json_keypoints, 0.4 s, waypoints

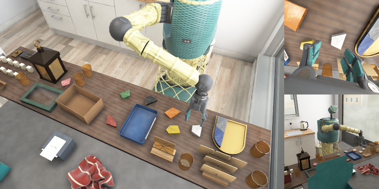R 750 118 102, 31 3 -95, 23 97 10, 71. Base. Camera 1332 -11 1002, -60 -17 -78, -25 97 -2
{"arm": {"points": [712.8, 114.3, 215.9, 739.7, 73.7, 97.2, 760.7, 161.7, 106.7]}, "base": [0.0, 0.0, 0.000]}

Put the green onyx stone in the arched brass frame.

{"arm": {"points": [673.9, -23.8, 224.4, 692.8, -59.0, 102.5, 729.3, 22.8, 118.4]}}
